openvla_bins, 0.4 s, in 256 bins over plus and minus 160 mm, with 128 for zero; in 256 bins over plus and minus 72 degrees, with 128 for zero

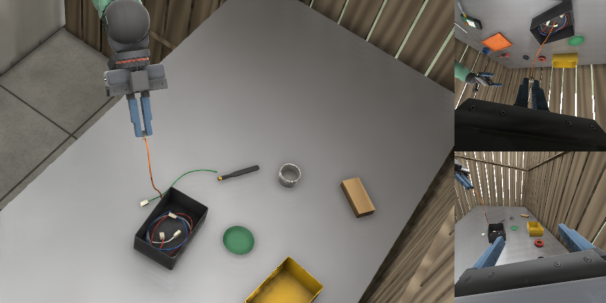R -226 343 1141, 78 -39 50, 63 48 -61, 110. L -162 -41 1347, 14 98 14, 94 -17 30, 9. Camera 1405, 16 -55 -82

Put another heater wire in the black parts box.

129 128 129 128 128 128 255 157 130 119 129 121 115 0
